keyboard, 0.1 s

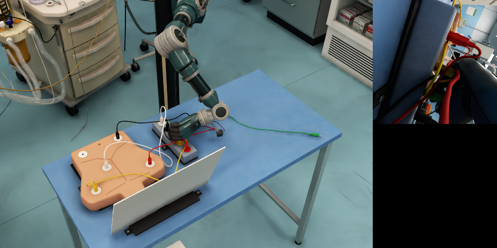R -84 1276 1287, -87 36 35, -37 0 -93, 0, tips 10 53 102, 21 42 105, 6 46 61, -10 43 56, -22 41 51. Base. Camera 1340, -1 69 72, 100 1 0

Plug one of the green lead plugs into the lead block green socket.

> r1 w1
